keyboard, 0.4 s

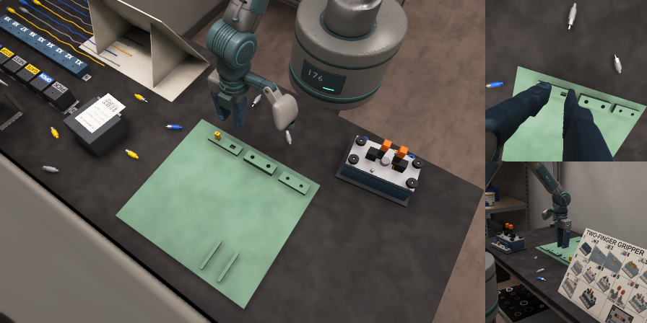R -24 708 516, 1 100 -1, 84 -2 -54, 27. Base. Camera 810, -1 87 49, 100 1 0

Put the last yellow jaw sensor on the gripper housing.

> a36 f31 s1
